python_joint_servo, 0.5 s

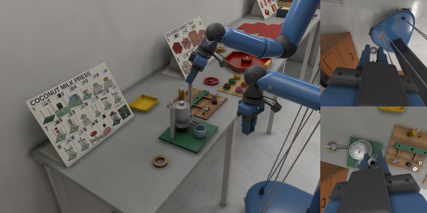R joints -22 10 104 -10 -90 21, 550 -64 237, 43 0 -90, -1 -100 0, 22. L joints -23 -17 116 0 -99 -19, 310 120 127, 0 0 -100, -66 -75 0, 21. Torso joints 831. Base. Camera 436 1015 788, 19 -82 -54, -98 -19 -6
right.servo_j([-0.388, 0.170, 1.816, -0.166, -1.568, 0.368])
right.gripper.move(0.022)
left.servo_j([-0.394, -0.293, 2.019, -0.001, -1.730, -0.324])
left.gripper.move(0.021)
torso.move(0.831)
base.move(0.000, 0.000, 0.000)

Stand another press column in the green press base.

right.servo_j([-0.387, 0.129, 1.631, -0.169, -1.344, 0.405])
right.gripper.move(0.010)
left.gripper.move(0.011)
